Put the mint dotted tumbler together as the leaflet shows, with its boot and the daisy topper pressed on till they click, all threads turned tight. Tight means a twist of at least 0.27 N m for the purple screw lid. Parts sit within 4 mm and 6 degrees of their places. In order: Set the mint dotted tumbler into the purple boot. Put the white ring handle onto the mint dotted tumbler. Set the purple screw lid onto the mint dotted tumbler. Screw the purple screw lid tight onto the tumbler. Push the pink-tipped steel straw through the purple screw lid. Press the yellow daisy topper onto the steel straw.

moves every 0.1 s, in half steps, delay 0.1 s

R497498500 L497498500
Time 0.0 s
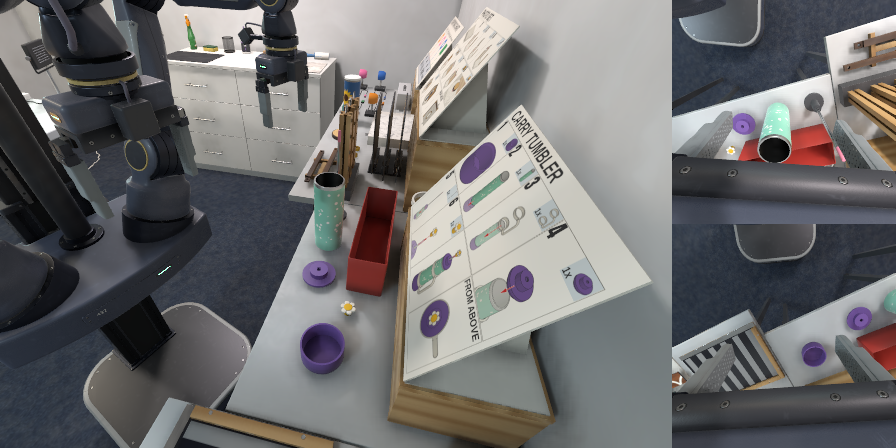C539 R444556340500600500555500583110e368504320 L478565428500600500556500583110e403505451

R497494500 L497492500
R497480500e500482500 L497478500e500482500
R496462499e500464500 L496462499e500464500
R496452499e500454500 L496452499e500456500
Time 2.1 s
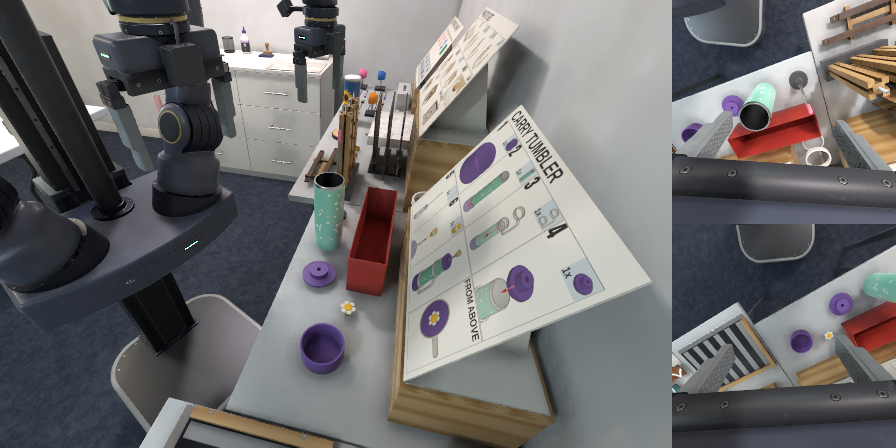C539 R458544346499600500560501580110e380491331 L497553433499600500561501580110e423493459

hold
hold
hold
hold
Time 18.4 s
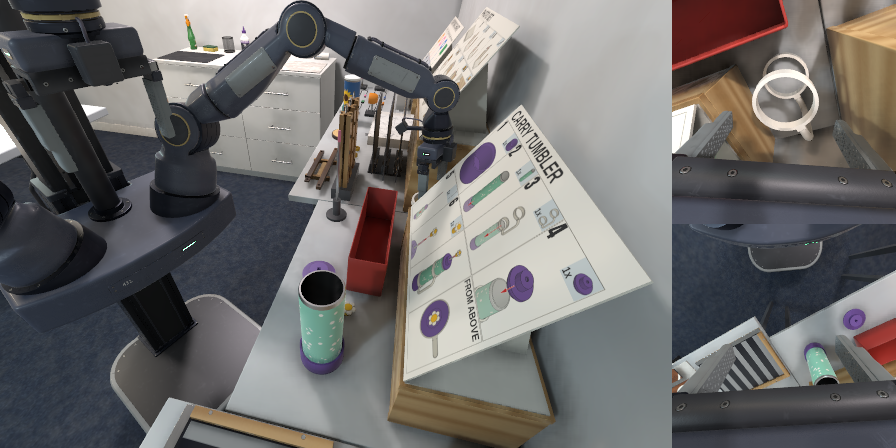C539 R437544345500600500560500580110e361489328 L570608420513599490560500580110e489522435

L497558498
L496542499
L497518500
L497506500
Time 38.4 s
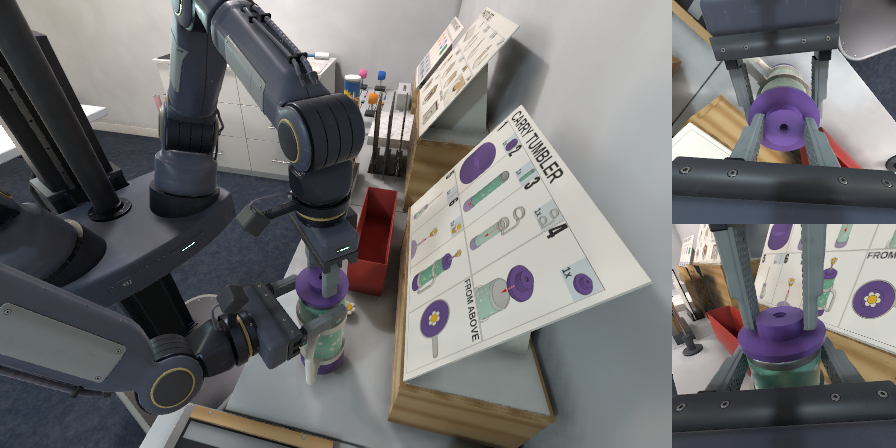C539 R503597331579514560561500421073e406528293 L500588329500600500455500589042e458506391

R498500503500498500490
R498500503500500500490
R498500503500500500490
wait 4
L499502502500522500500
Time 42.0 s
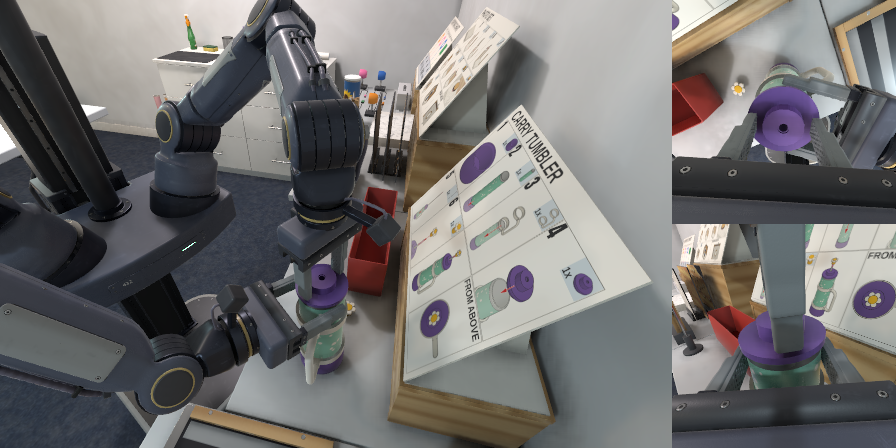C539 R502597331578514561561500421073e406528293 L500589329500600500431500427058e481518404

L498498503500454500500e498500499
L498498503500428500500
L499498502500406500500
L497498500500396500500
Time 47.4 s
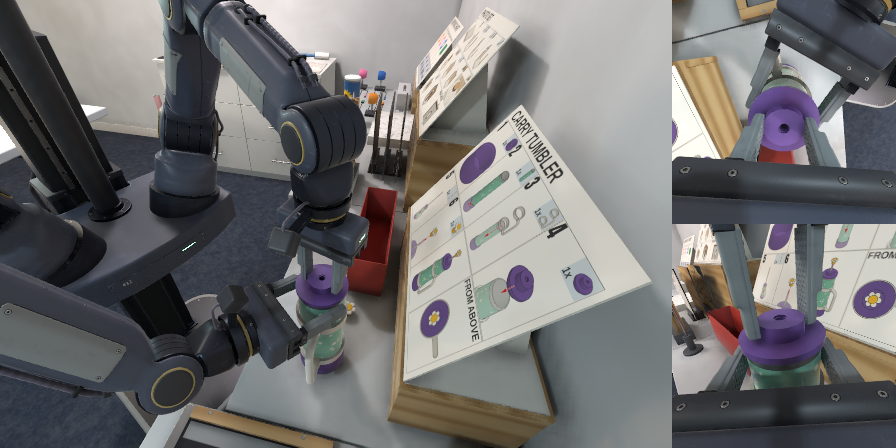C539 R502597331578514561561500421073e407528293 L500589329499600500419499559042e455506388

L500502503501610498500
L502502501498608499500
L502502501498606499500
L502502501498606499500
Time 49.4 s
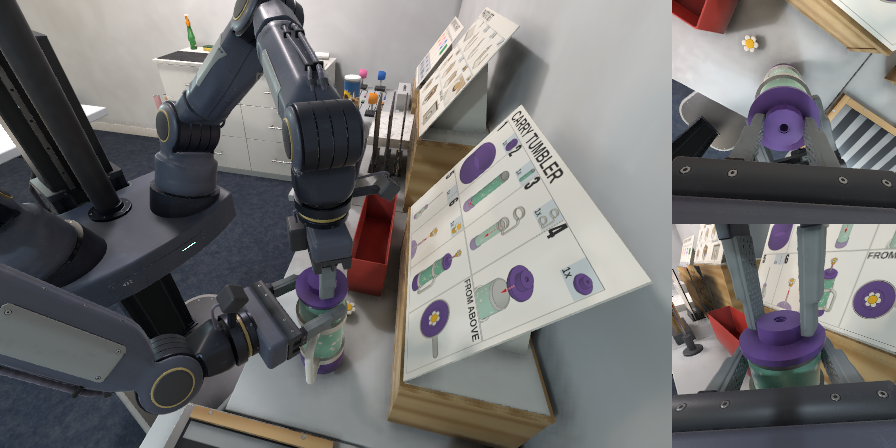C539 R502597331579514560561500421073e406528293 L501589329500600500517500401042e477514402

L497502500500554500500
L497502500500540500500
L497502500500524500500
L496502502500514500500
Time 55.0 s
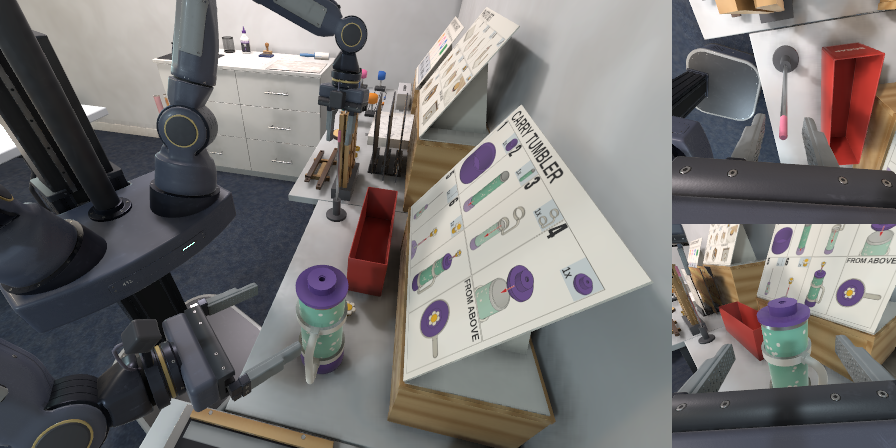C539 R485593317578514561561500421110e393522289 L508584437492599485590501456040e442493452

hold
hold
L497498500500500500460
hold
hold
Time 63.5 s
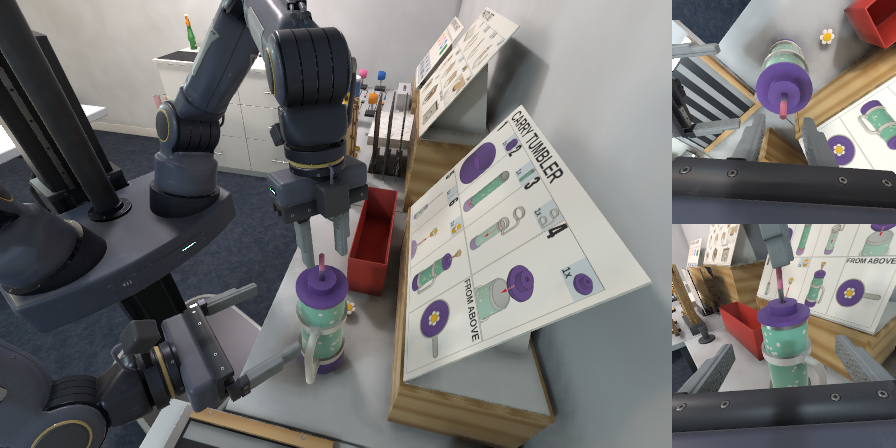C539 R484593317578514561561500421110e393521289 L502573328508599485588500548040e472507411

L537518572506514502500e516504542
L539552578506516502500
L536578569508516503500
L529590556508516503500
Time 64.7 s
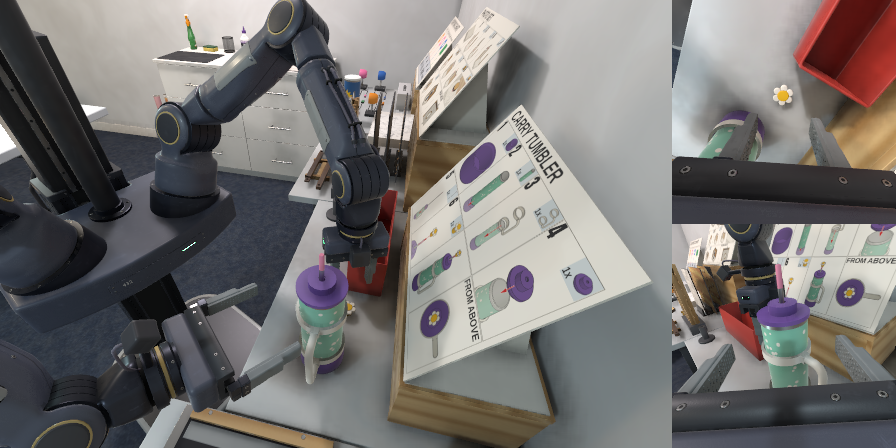C539 R484593317578514561561500421110e393521289 L515620352500600498598500518056e487522416

L499534502
L499510502
hold
hold
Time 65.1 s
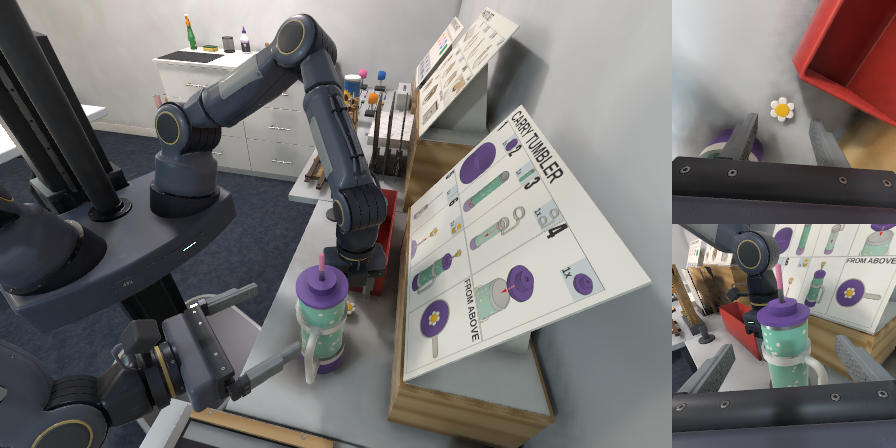C539 R484593317578514561561500421110e393521289 L515630353500600500599500513056e490527413

L496516502
L494534501
L496544502500502500500
L497544500
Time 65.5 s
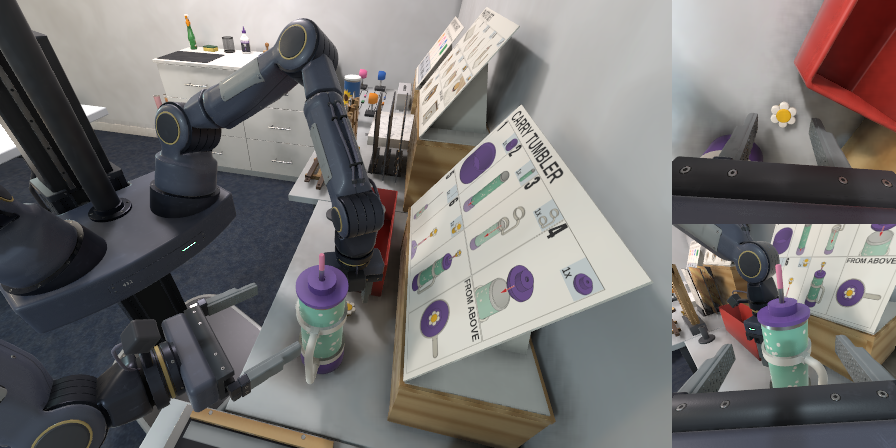C539 R484593317578514561561500421110e393521289 L514635353500600500599500513056e491528412

L499536502
L499526502
L499514502
hold
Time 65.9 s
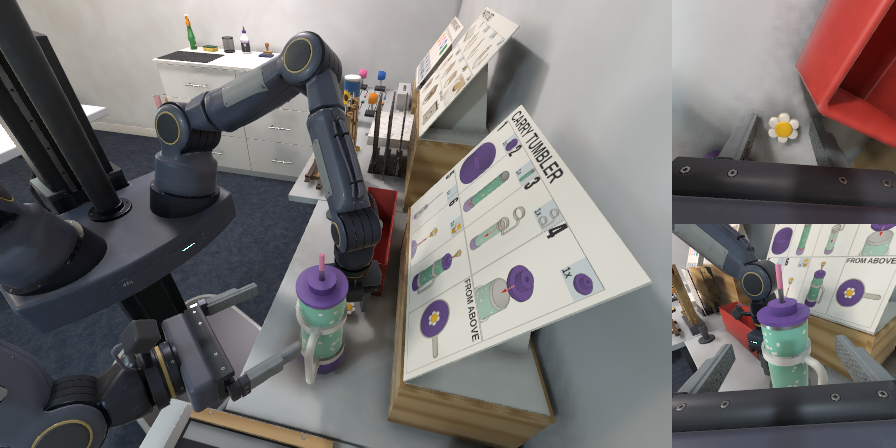C539 R484593317578514561561500421110e393521289 L514642353500600500599500512056e493533410

hold
L497498500501500498460
L497498500501500498460
L499498502500500500460
L499498502500500500460
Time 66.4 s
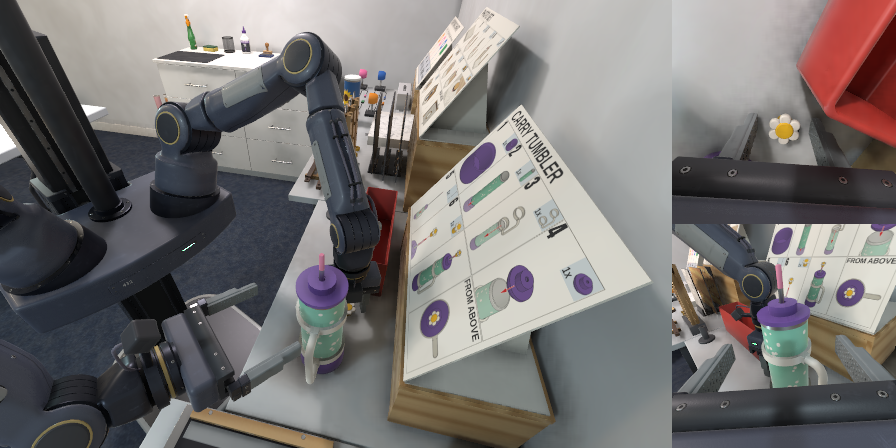C539 R484593317578514561561500421110e393521289 L514642353500600500599500512052e493533409

L499498502500500500463
hold
hold
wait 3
L500478500
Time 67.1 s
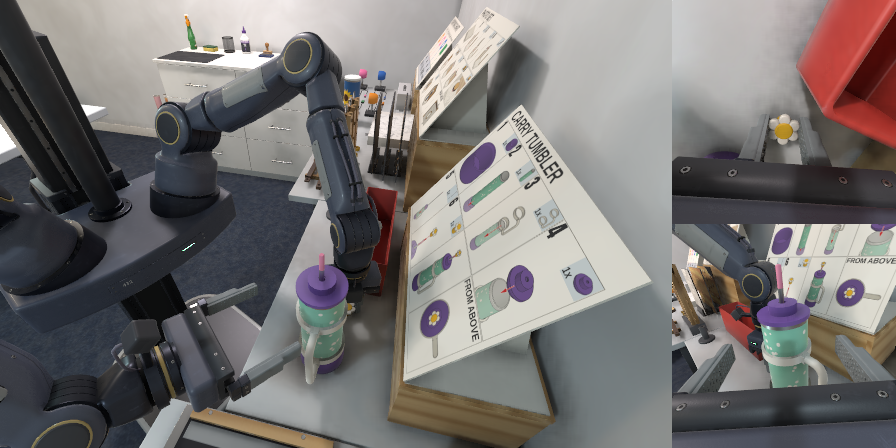C539 R484593317578514561561500421110e393521289 L514642353500600500599500512030e493533409

L499456502
L497436500
L497428500e486468522
L499412502e484464525
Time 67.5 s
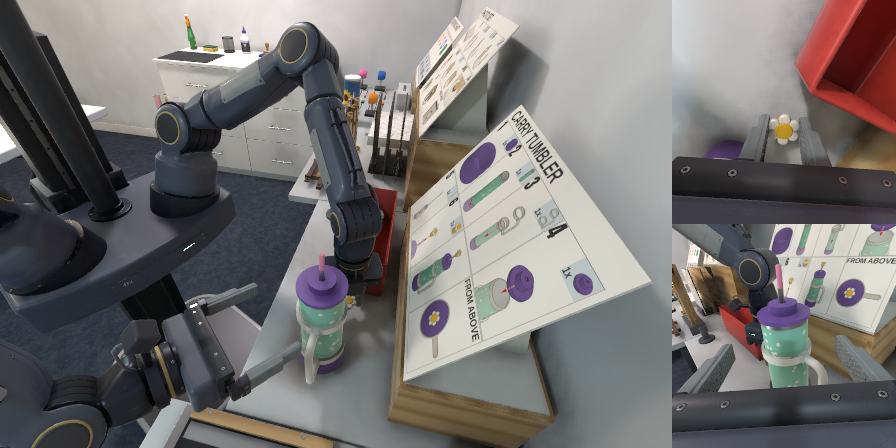C539 R484593317578514561561500421110e393521289 L514635353500600500599500513030e491528411

L499402502
L498394499
L497396500
L497396498
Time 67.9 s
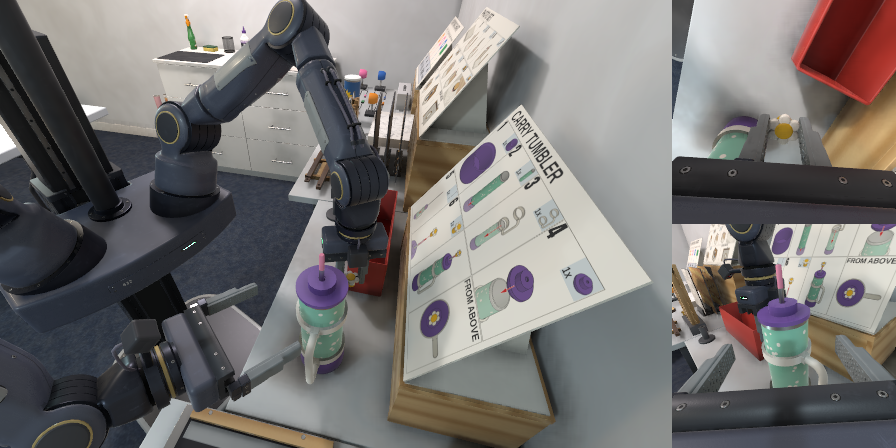C539 R484593317578514561561500421110e393521289 L514615353500600500599500512030e486519417

L495394496
L493396492
L493396490
L489400485
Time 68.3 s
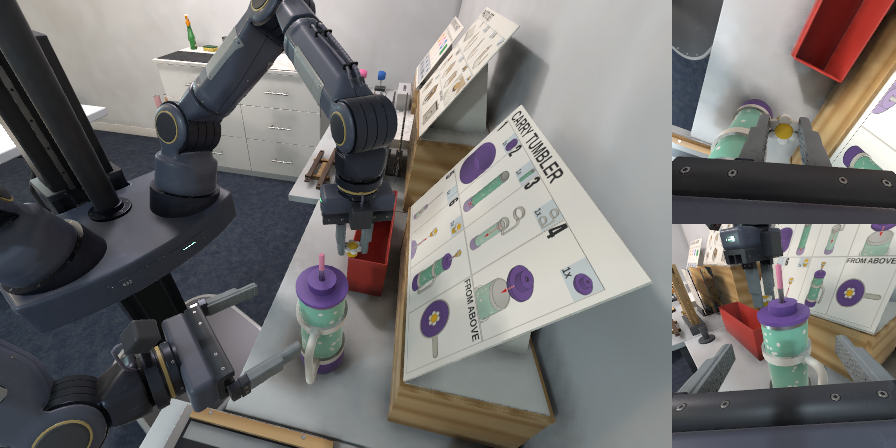C539 R484593317578514561561500421110e393521289 L513592352500600500599500512030e480512420

L483402475
L475410459e490498470
L466424445
L456446431
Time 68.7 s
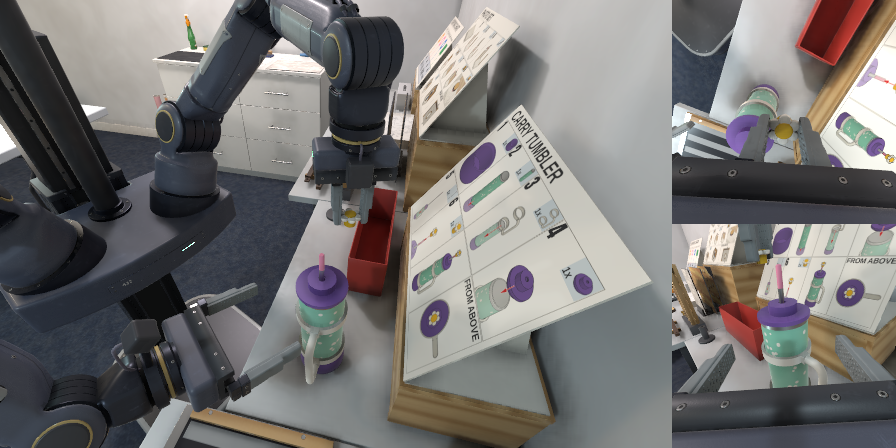C539 R484593317578514561561500421110e393521289 L510572346500600500599500512030e476509417

L453468426
L462496440500498500500
L476516462
L489518485
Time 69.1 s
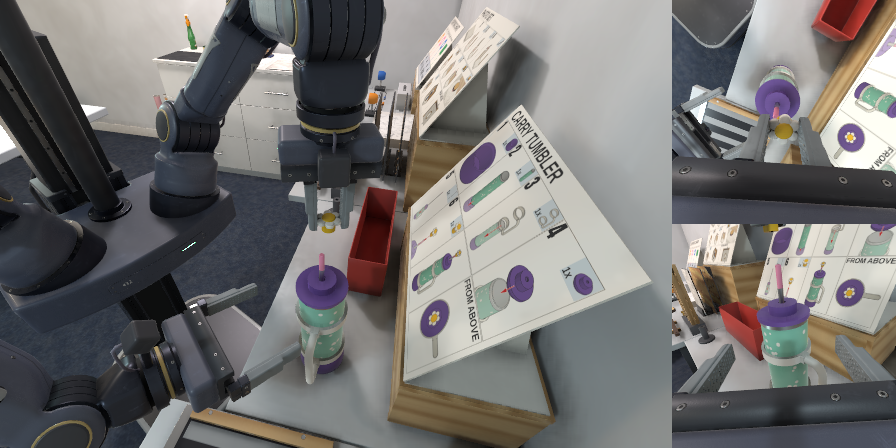C539 R484593317578514561561500421110e393521289 L502564332500600501599500513030e474510405

hold
hold
hold
L498512503
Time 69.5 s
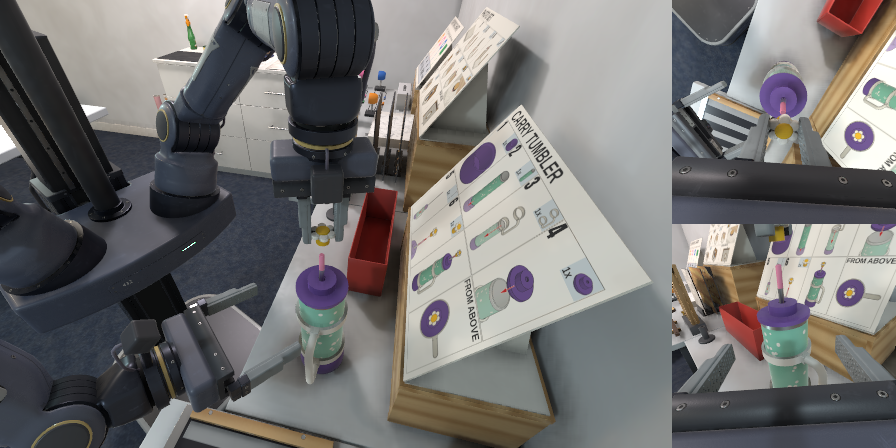C539 R484593317578514561561500421110e393521289 L501567329500600500599500513030e474511403

L496524505
L496526505
L498520503
L499514502
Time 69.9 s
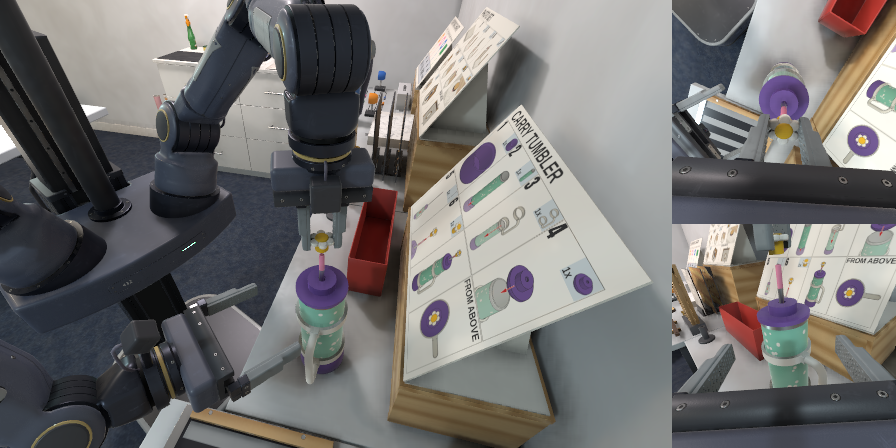C539 R484593317578514561561500421110e393521289 L500571330500600500599500513030e474511404

L499510502
L499508502
L499506502
L499504502
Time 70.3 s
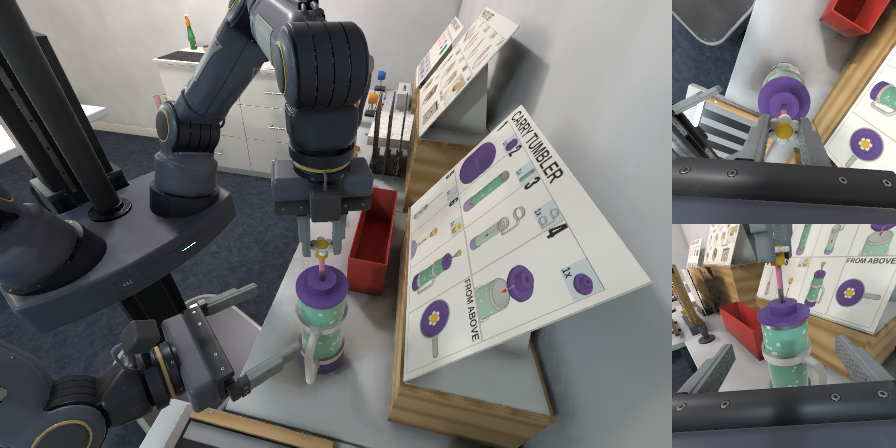C539 R484593317578514561561500421110e393521289 L500573330500600500599500513030e475512404

hold
hold
hold
L498506503
L498512503
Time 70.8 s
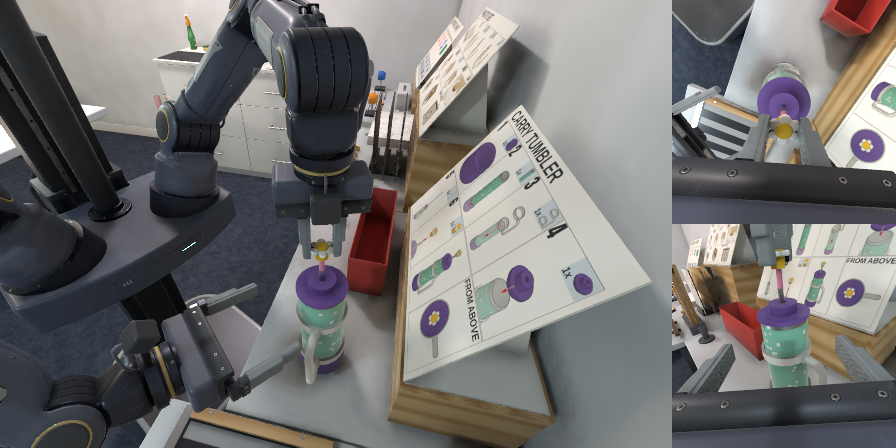C539 R484593317578514561561500421110e393521289 L500574330500600500599500513030e475512404

L499518502
L499518502
L498520503
L500526503
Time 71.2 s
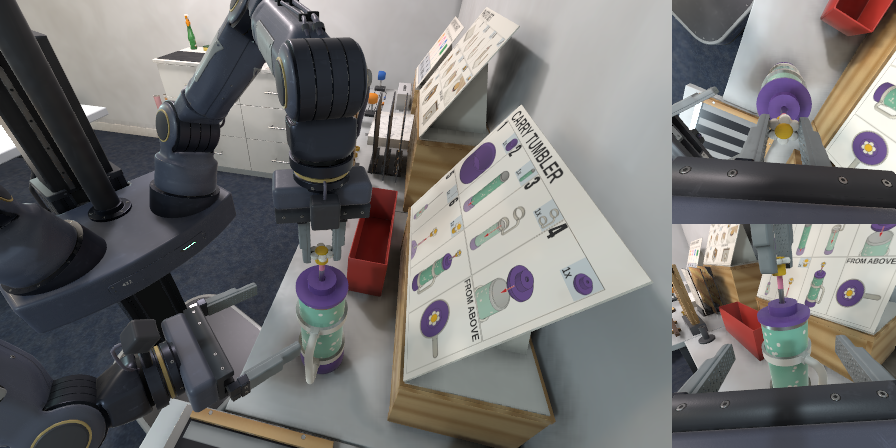C539 R484593317578514561561500421110e393521289 L500576330500600500599500513030e475512404

hold
hold
hold
L498512503
L498502503
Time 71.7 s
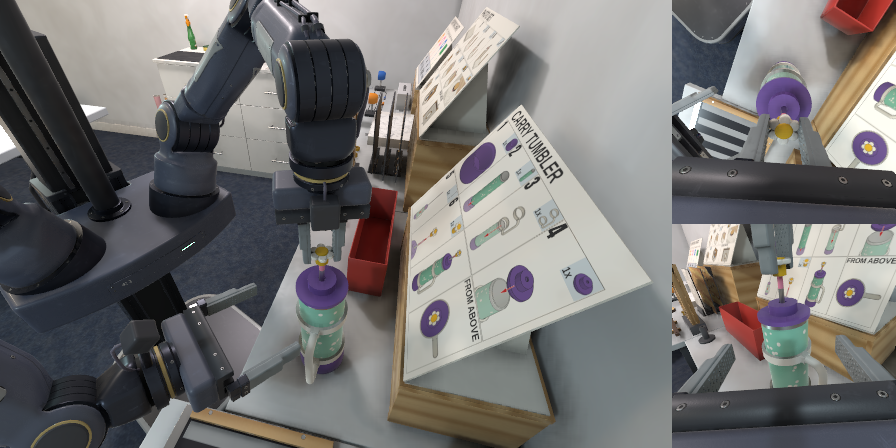C539 R484593317578514561561500421110e393522289 L500576330500600499599500513030e475512404

L498490503
L498482503
L498482503
hold
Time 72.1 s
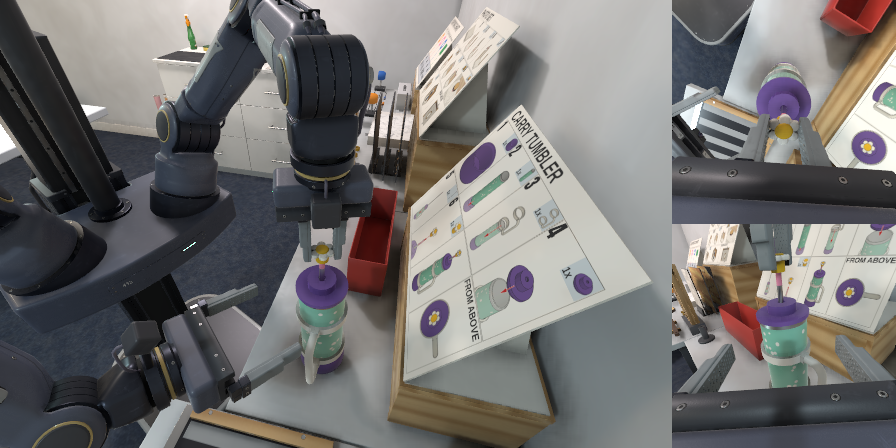C539 R485593317578514561561500421110e393522289 L501575330500600500599500513030e475512404

L498496503
hold
L498500503
L499508502
L499514502498500499525
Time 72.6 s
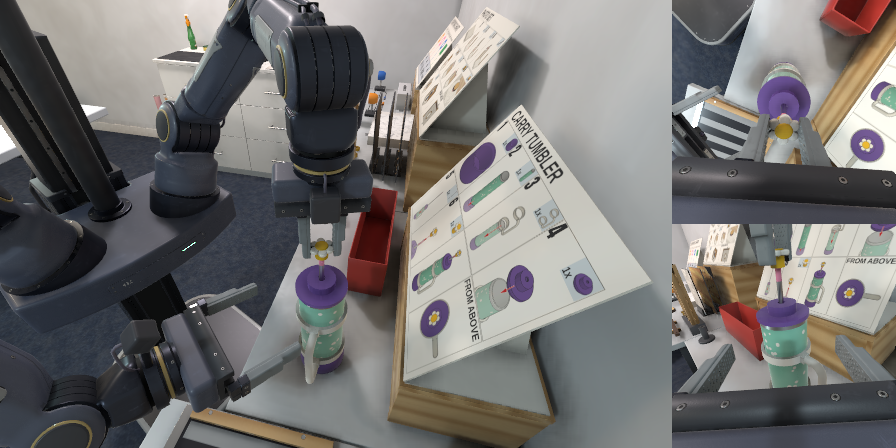C539 R484593317578514561561500421110e393521289 L500574330500600500599500513030e475511404

L499512502
hold
hold
hold
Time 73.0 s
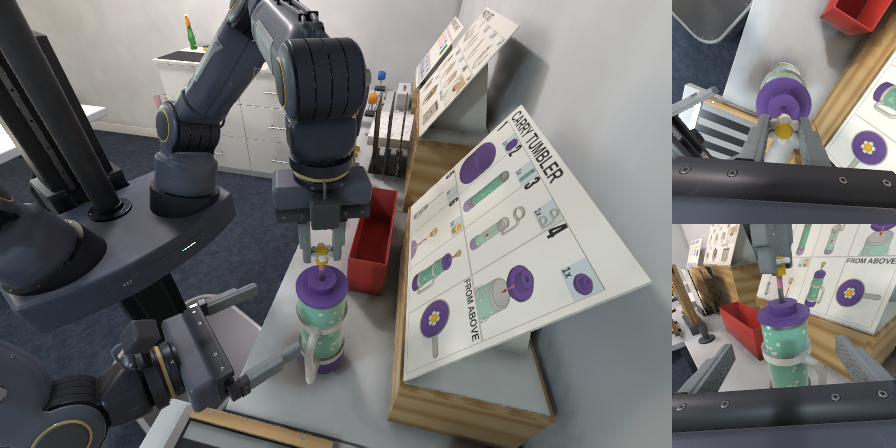C539 R484593317578514561561500421110e393521289 L500576330501600499599500513033e475512405

hold
hold
hold
L499474502
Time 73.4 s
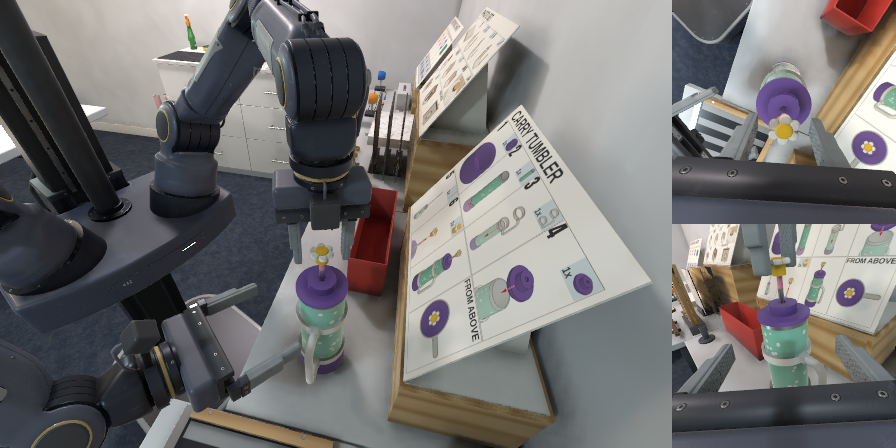C539 R484593317578514561561500421110e393521289 L500576330500600500599500513055e475512404

L495450506
L481438523e490484520
L468440541
L465448548
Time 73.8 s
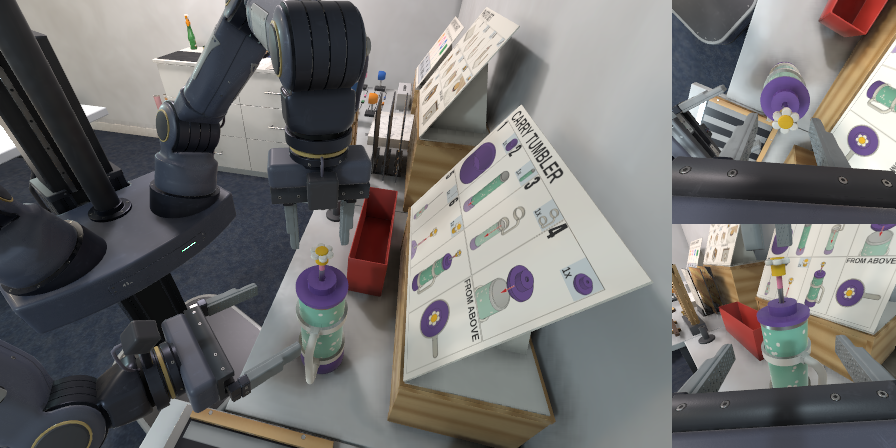C539 R484593317578514561561500421110e393521289 L499568331500600499599500513055e473509406

L467462542
L478480526
hold
R500500500
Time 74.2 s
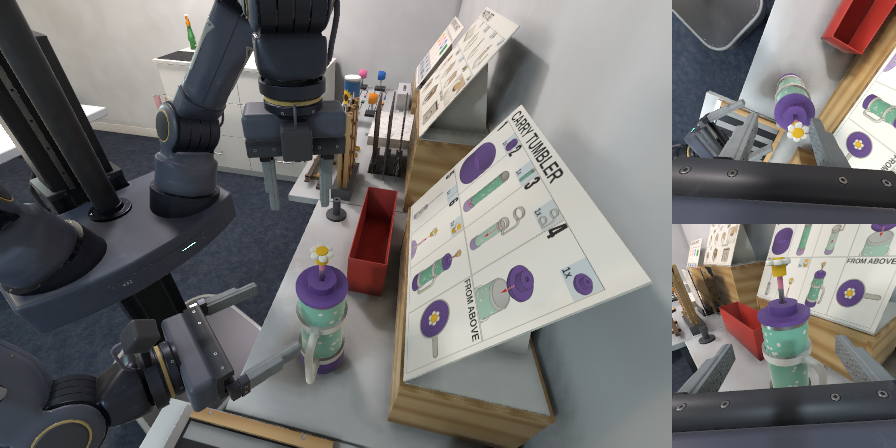C539 R484593317578514561561500421110e393521289 L493560339501600499599499513055e469504415

hold
hold
hold
hold
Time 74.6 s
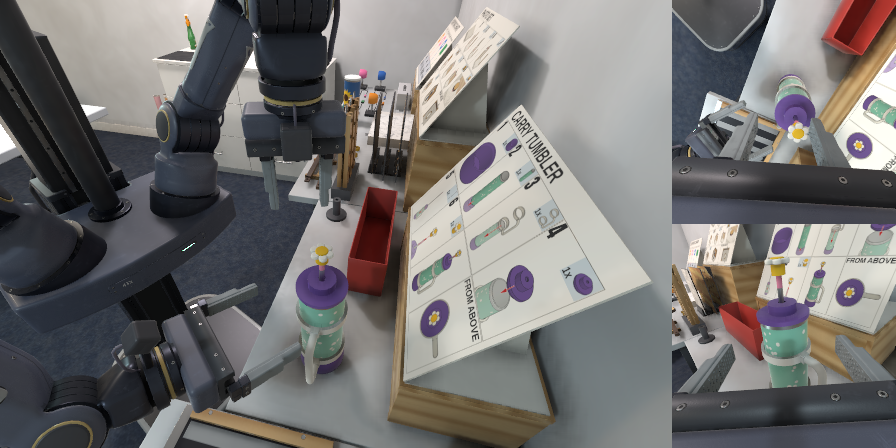C539 R485593317578514561561500421110e393522289 L493560339500600499599500513055e469504415

hold
hold
hold
hold
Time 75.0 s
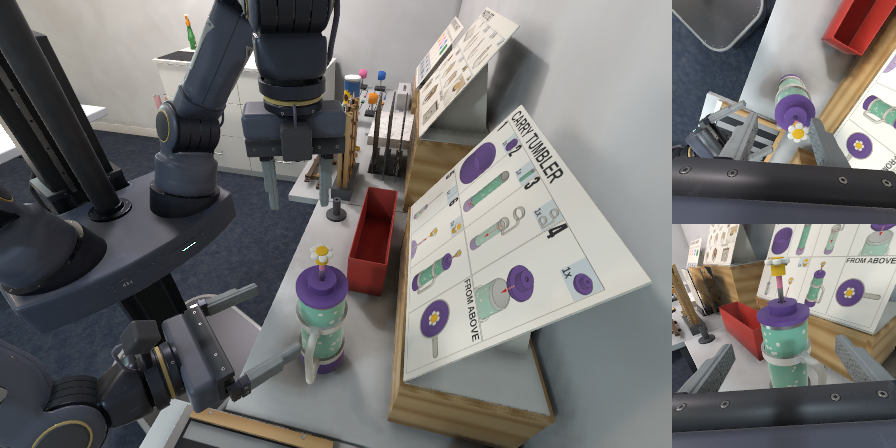C539 R484593317578514561561500421110e393522289 L493560339500600500599500513055e469504415

hold
hold
hold
hold
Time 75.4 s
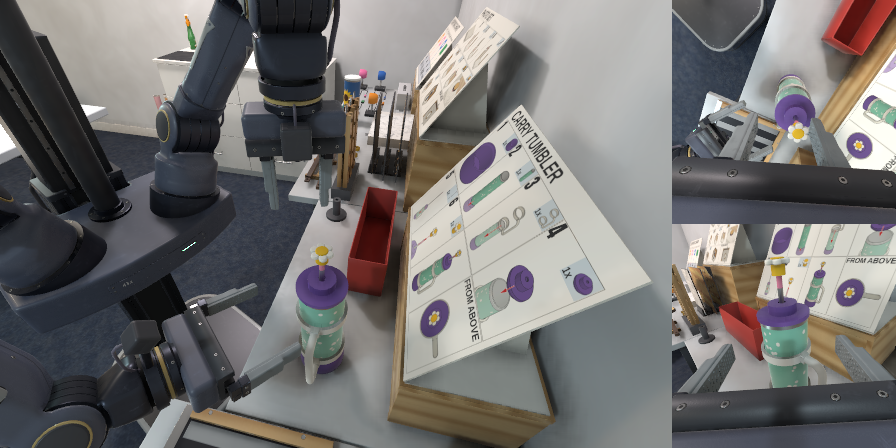C539 R484593317578514561561500421110e393522289 L493560339500600500599500513055e469504415

done
